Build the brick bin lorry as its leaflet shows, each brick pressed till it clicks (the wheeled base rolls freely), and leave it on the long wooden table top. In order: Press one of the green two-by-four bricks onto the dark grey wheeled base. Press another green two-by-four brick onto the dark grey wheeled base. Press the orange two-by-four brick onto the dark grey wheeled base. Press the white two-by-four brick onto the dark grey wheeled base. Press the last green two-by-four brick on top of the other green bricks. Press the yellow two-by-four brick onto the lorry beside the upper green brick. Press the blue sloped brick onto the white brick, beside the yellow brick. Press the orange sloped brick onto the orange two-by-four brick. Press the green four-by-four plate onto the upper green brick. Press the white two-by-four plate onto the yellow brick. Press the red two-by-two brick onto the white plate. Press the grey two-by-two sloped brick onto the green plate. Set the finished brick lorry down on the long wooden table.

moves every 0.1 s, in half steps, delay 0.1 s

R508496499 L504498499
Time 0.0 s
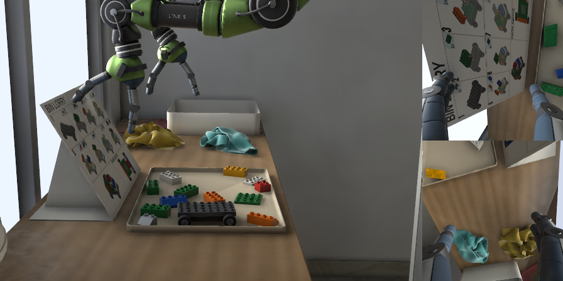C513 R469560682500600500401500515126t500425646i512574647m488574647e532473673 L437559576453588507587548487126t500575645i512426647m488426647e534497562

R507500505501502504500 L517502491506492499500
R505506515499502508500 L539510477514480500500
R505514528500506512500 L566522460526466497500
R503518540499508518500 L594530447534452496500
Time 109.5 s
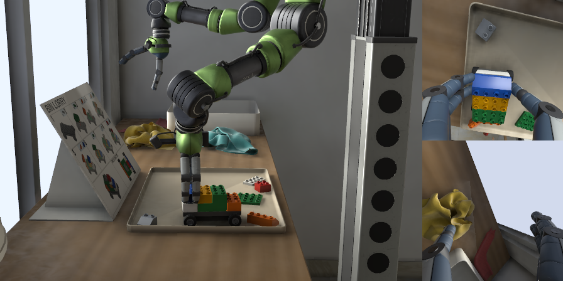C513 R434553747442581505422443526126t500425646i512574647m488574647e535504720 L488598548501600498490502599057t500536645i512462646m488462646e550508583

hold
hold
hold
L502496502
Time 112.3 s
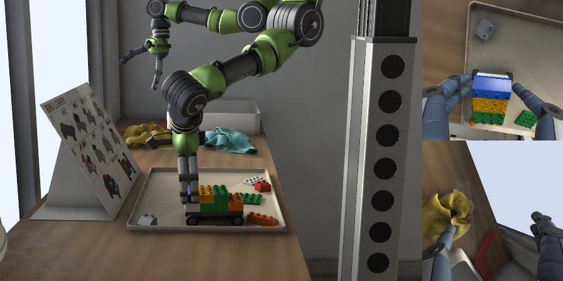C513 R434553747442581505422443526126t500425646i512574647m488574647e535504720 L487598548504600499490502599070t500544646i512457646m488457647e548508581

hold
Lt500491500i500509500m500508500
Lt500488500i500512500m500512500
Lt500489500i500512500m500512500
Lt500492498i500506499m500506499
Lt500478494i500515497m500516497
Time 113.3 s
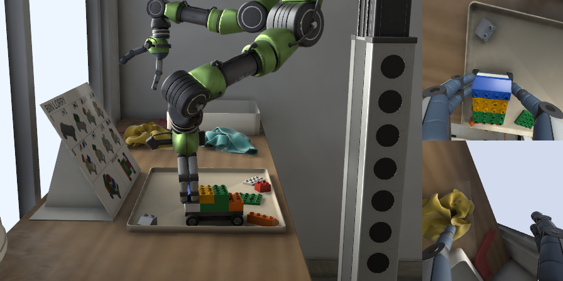C513 R434553747442581505422443526126t500425646i512574647m488574647e535504720 L487598548504600499490502599057t500536644i512462647m488462647e548508581

L502490502t500466489
L500490500
hold
hold
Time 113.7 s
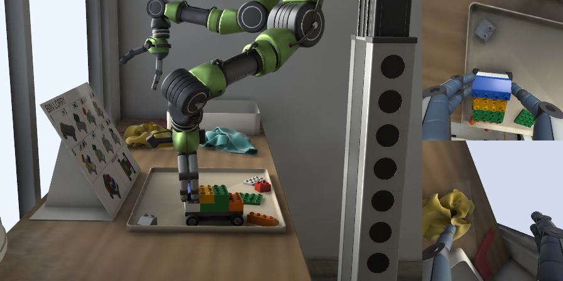C513 R434553747442581505422443526126t500425646i512574647m488574647e535504720 L487597548504600499490502599057t500536645i512462647m488462647e549508582

hold
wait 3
L504498501500502502500
L506498501
L508498501
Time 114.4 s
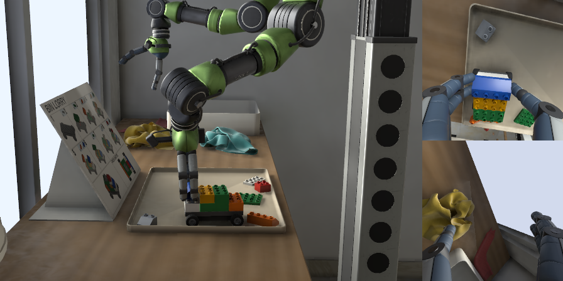C513 R434553747442581505422443526126t500425646i512574647m488574647e535504720 L487596548504600499490502599057t500536645i512462647m488462647e549508582

L508498501498500502500
L506502501
L504506501
L504508499
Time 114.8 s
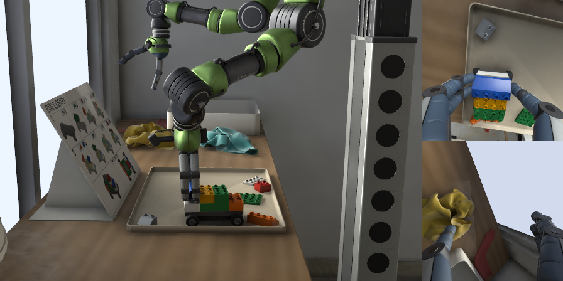C513 R434553747442581505422443526126t500425646i512574647m488574647e535504720 L488597548503600498490502600057t500536645i512462647m488462647e550508583

L502508500
L502506500
L502506500
hold
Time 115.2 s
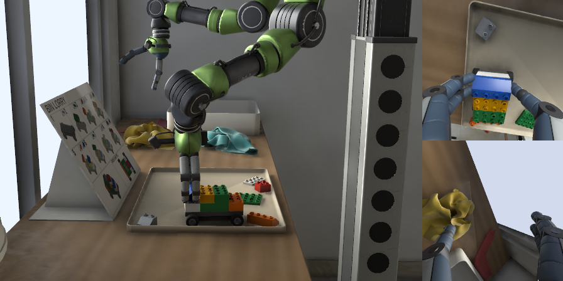C513 R434553747442581505422443526126t500425646i512574647m488574647e535504720 L488598548503600498490502600057t500536645i512462647m488462647e549508582

hold
hold
hold
L502496502
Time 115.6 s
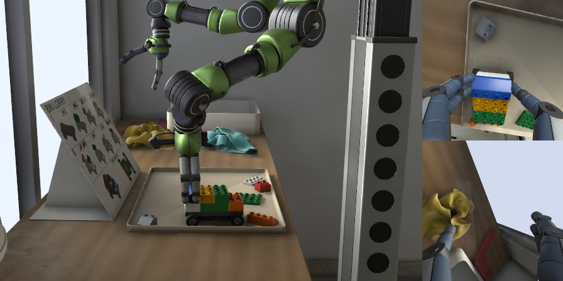C513 R434553747442581505422443526126t500425646i512574647m488574647e535504720 L488598548503600498490502599057t500536645i512462646m488462646e549508582

L502490502
L504488501501500504500
L504490501501500508500
hold
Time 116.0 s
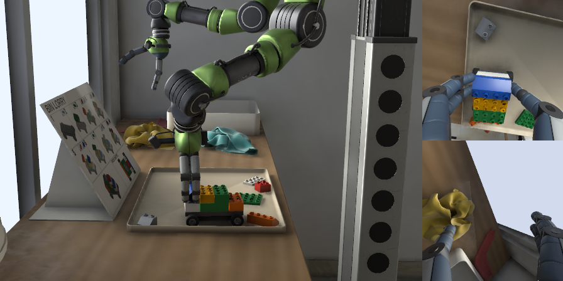C513 R434553747442581505422443526126t500425646i512574647m488574647e535504720 L488597548502600498490502599057t500536645i512462646m488462647e551509583

hold
L502502500
L502506500
L502508500
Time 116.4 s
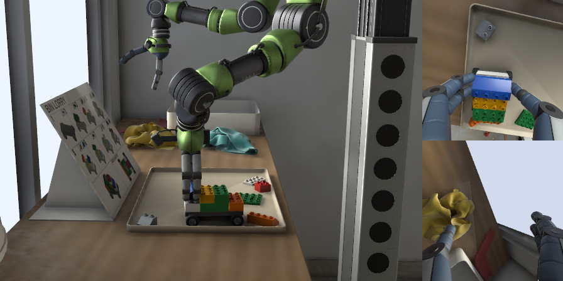C513 R434553747442581505422443526126t500425646i512574647m488574647e535504720 L488597548500600499490501600057t500536645i512462646m488462647e551509583

L502508500
L502506502
L502506502
hold
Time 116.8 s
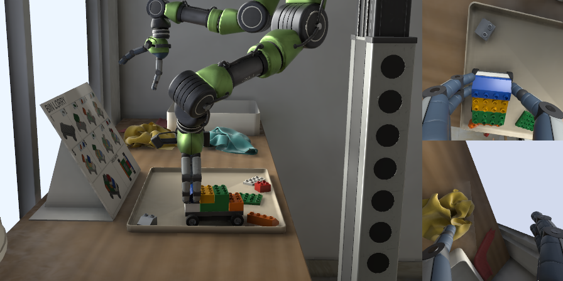C513 R434553747442581505422443526126t500425646i512574647m488574647e535504720 L488598548500600498490502600057t500536645i512462646m488462646e551509583

hold
hold
L502502500t500474493i500523495m500523495
L502498502t500491498i500508499m500508499
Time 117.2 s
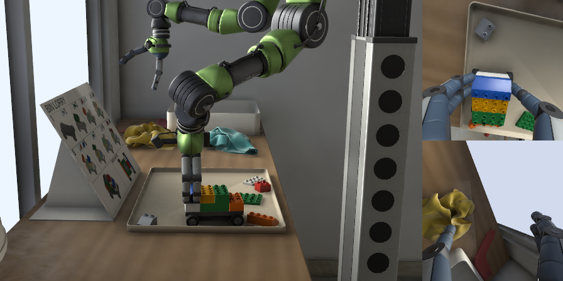C513 R434553747442581505422443526126t500425646i512574647m488574647e535504720 L488598548500600498490502600057t500536645i512462646m488462646e551509583

Lt500501500i500499500m500499500
Lt500502500i500498500m500498500
L500500500t500503500i500497500m500497500
Lt500504500i500496500m500497500
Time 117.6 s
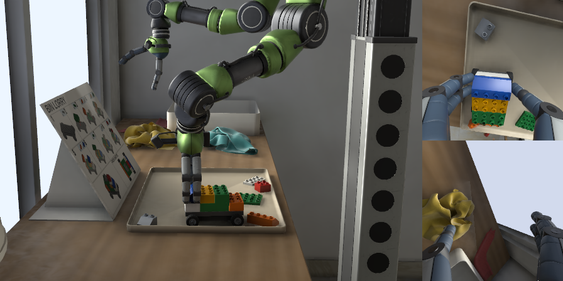C513 R434553747442581505422443526126t500425646i512574647m488574647e535504720 L489598548500600498490502600062t500539645i512460647m488460646e551509583

Lt500505500i500496500m500496500
L500498500t500504501i500498500m500498500
hold
Li500501500
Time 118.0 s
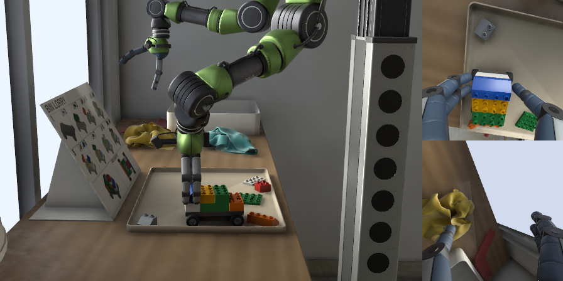C513 R434553747442581505422443526126t500425646i512574647m488574647e535504720 L488598548500600499490501600070t500544645i512457647m488457646e551509583

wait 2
Lt500491500i500508500m500509500
Lt500488500i500512500m500512500
Lt500489500i500512500m500512500
Lt500492499i500506500m500505500
Lt500478494i500515497m500515497
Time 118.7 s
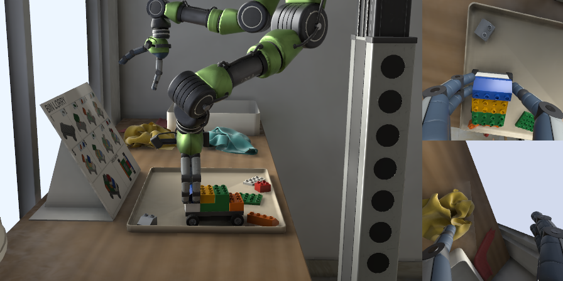C513 R434553747442581505422443526126t500425646i512574647m488574647e535504720 L488598548500600498490501600059t500539646i512463647m488463647e551508583

Lt500466488i500525493m500524494
L502498500t500466488i500526493m500526493
L502496500t500466488i500530492m500530492
L502492500t500467489i500531492
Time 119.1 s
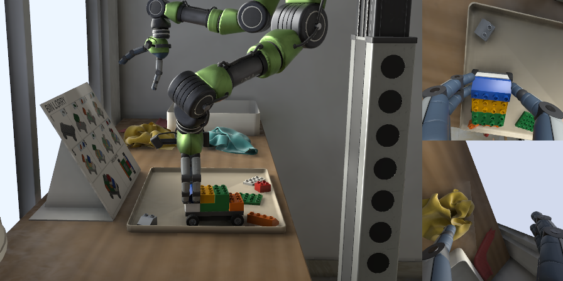C513 R434553747442581505422443526126t500425646i512574647m488574647e535504720 L488598548500600499490501600057t500536644i512462647m488461647e551509583

L502490500
L502490502
hold
L502496502
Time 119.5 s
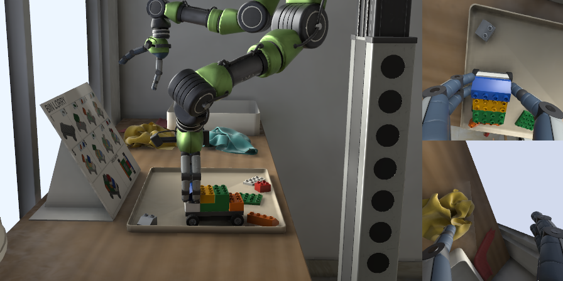C513 R434553747442581505422443526126t500425646i512574647m488574647e535504720 L488597548500600498490502599057t500536644i512462647m488462647e551509583

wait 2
L502500500
L502502500
L502502500498498500500
hold
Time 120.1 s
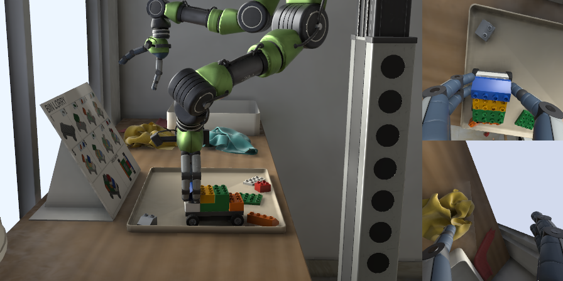C513 R434553747442581505422443526126t500425646i512574647m488574647e535504720 L488597548500600498490502599057t500536644i512462647m488462647e551509583

hold
hold
L502502502
L502506502
L502508502
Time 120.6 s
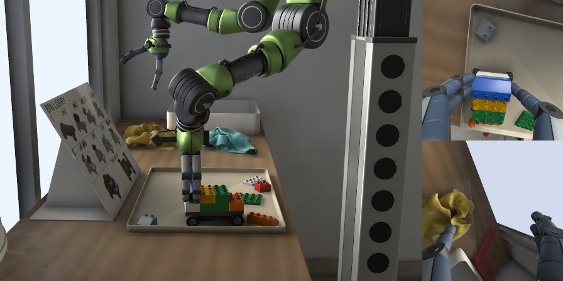C513 R434553747442581505422443526126t500425646i512574647m488574647e535504720 L488597548500600498489502599057t500536644i512462647m488462647e552509584

L502508500
L502506500
L502504500
L502504500
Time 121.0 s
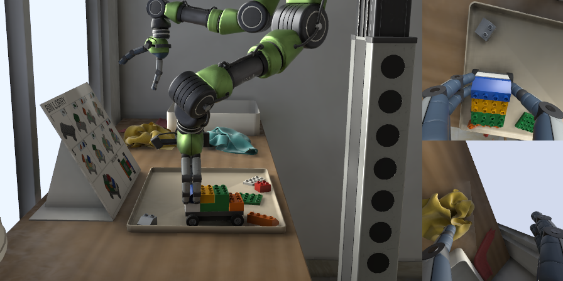C513 R434553747442581505422443526126t500425646i512574647m488574647e535504720 L488599548500600498489502599057t500536644i512462647m488462646e551509583

hold
hold
hold
L502512500
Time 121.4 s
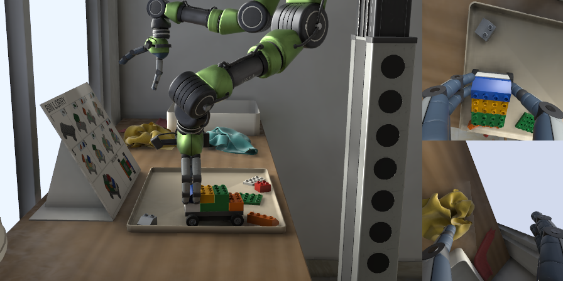C513 R434553747442581505422443526126t500425646i512574647m488574647e535504720 L488599548500600497489503599057t500536644i512462647m488462646e551509583

L502520502
L504528501
L504532501
L504530501
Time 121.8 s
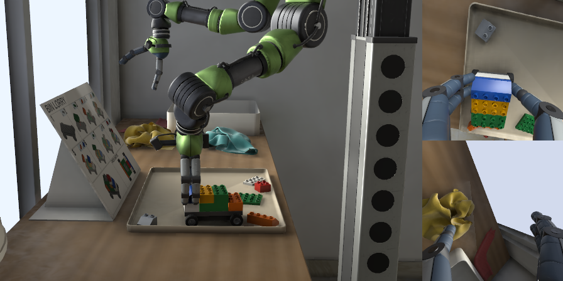C513 R435553747442581505422443526126t500425646i512574647m488574647e535504720 L488600548499600497490503599057t500536644i512462646m488462646e550508582

L506526501t500466489i500529493m500529494
L509512503
L509500503
L509498503
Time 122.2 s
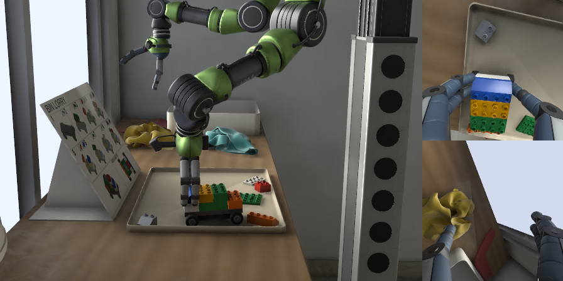C513 R435553747442581505422443526126t500425646i512574647m488574647e535504721 L488600548499600497489503599057t500536644i512462646m488462646e550508582

hold
L504500501
hold
hold
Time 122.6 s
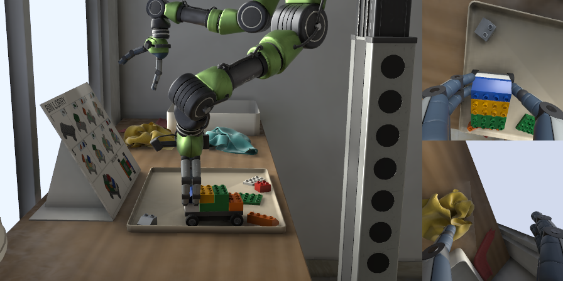C513 R434553747442581505422443526126t500425646i512574647m488574647e535504720 L488600548500600497489503599057t500536644i512462646m488462646e551509583

hold
L502500502500500500500
Lt500472492i500524495m500524495
Lt500489498i500509499m500509499
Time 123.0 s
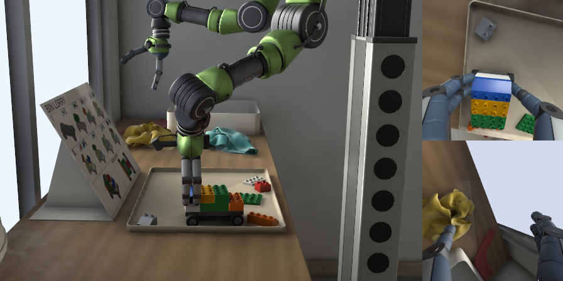C513 R434553747442581505422443526126t500425646i512574647m488574647e535504720 L488600548500600497489503599057t500536644i512462646m488462646e551509583

L502498502t500501500i500499500m500499500
L502496500t500502500i500498500m500498500
L502492500t500503500i500498500m500498500
L502478500t500504500i500497500m500497500
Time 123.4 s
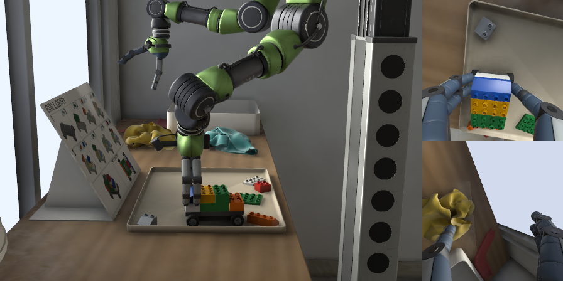C513 R434553747442581505422443526126t500425646i512574647m488574647e535504720 L488599548500600497489503599062t500538644i512459646m488459646e551509583

L500462500t500510501i500492500m500492500
L502452500i500494500m500494500
L502452502t500506501
L502464502
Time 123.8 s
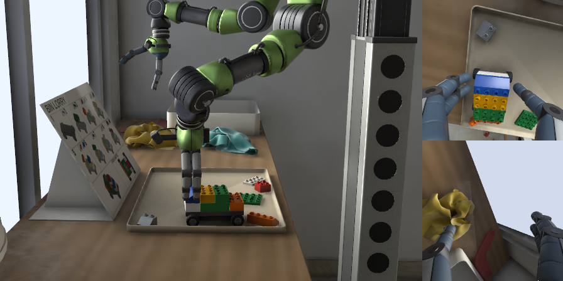C513 R434553747442581505422443526126t500425646i512574647m488574647e535504720 L488594548500600497489503599077t500547645i512453646m488453647e553509585

hold
hold
hold
hold
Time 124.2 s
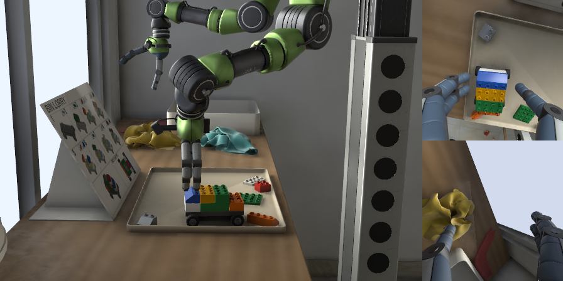C513 R434553747442581505422443526126t500425646i512574647m488574647e535504720 L488591548500600497489503599078t500548645i512453646m488453647e554509585

Lt500501501i500499501
Lt500507502i500493502m500493502
Lt500516502i500484502m500484502
Lt500520501i500482501m500481501
Lt500519498i500480498m500480498
Lt500512498
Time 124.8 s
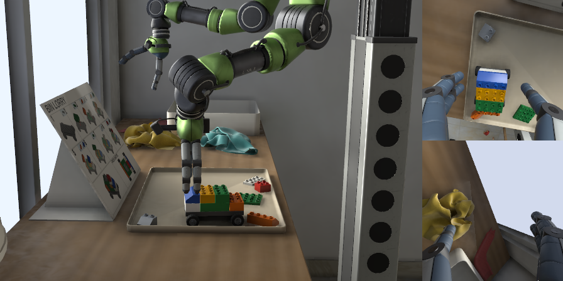C513 R434553747442581505422443526126t500425646i512574647m488574647e535504720 L488591548500600497489503599113t500566647i512436648m488436648e554509585

hold
hold
hold
L517492493t500492500i500508500m500508500
L534488486498500500500t500488500i500513500m500513500
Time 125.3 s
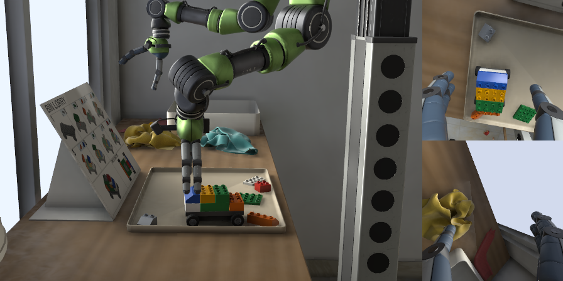C513 R434553747442581505422443526126t500425646i512574647m488574647e535504720 L488591548500600497489503599126t500575646i512426646m488426646e554509586

L553486476t500489500i500512500m500512500
L568490472496500499500t500489500i500511500m500511500
L585494463t500489500i500512500m500512500
L602496455496500499500t500489500i500512500m500512500
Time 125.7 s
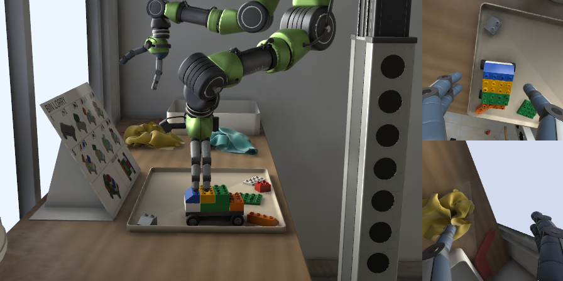C513 R434553747442581505422443526126t500425646i512574647m488574647e535504720 L496589544500600496489504599101t500560646i512442647m488442647e559510588

L613496449494500499500t500490500i500512500m500511500
L618496446494500499500t500489498i500512495m500512495
L620498446493500497500t500489495i500512491m500512491
L618502446493500497500t500488489i500513485m500513485
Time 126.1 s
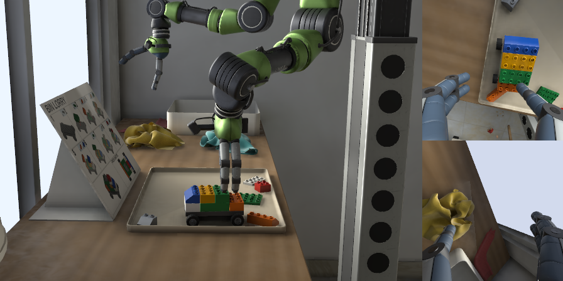C513 R434553747442581505422443526126t500425646i512574647m488574647e535504720 L513589536499600493489507599072t500546645i512458644m488458644e564511591

L603524453493500497500t500488485i500511488m500511488
L585548463t500489488i500503493m500503493
L555562478t500496494i500503498m500503498
L528560487498500498500t500497498i500502499m500503499
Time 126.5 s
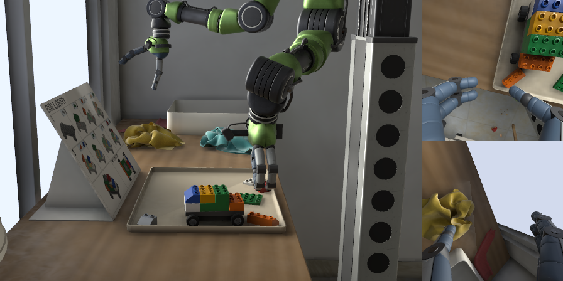C513 R434553747442581505422443526126t500425646i512574647m488574647e535504721 L529593529500600491489509599046t500532630i512469631m488469631e565511591

L511542496t500499499i500504499m500504499
Lt500494497i500506498m500506498
Lt500497499i500502500m500502500
Lt500500501i500499501m500499501
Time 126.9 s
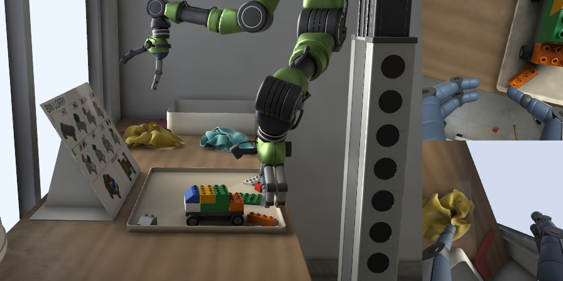C513 R434553747442581505422443526126t500425646i512574647m488574647e535504721 L531599528501600490489510599038t500528628i512474630m488474630e565511590

Li500498501m500498501
Lt500501501
L502502502
L502520502
L503538504
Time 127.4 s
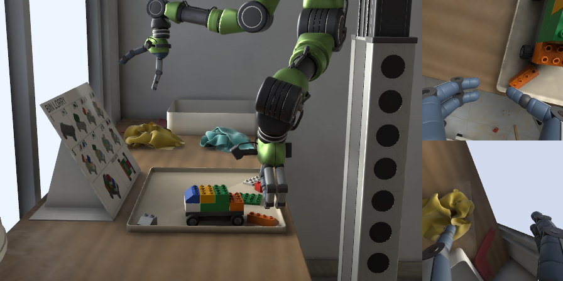C513 R434553747442581505422443526126t500425646i512574647m488574647e535504720 L531600528501600490489510599040t500529630i512472631m488472631e565511590

L503554504
L503558504
L502548502
L502534500
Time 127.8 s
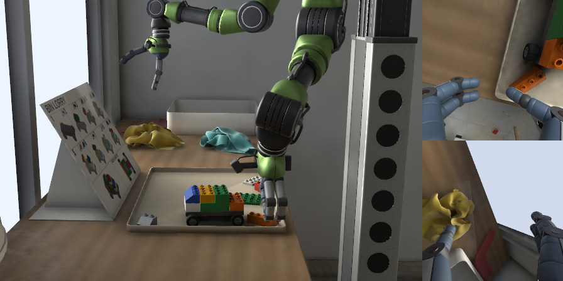C513 R434553747442581505422443526126t500425646i512574647m488574647e535504721 L531609528501600490489510599040t500529630i512472631m488472631e563510586

hold
L500510502
L500504510
L498500521
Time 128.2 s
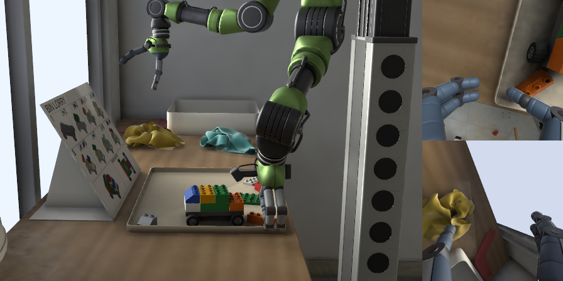C513 R434553747442581505422443526126t500425646i512574647m488574647e535504721 L531611529501599490489510599040t500529630i512472631m488472631e563510585

L497500529
L496498533
L496500535
L496498533
